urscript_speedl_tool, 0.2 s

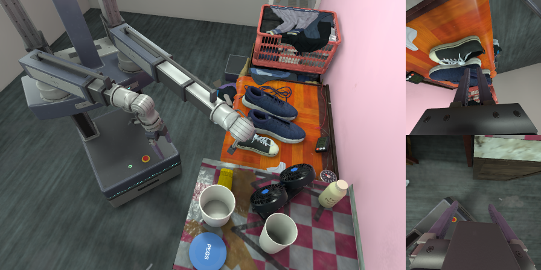R -159 825 561, 20 98 -6, -27 0 -96, 74. L 168 778 611, 22 78 59, -88 -11 46, 16. Camera 912, -1 80 61, 100 1 0

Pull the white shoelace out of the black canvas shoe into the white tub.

speedl(in_tool([-0.016, 0.000, 0.099, 0.00, -0.04, 0.00]), a=5) # right
rq_move(19) # right
speedl(in_tool([0.068, -0.011, 0.085, 0.01, 0.08, 0.00]), a=5) # left
rq_move(205) # left
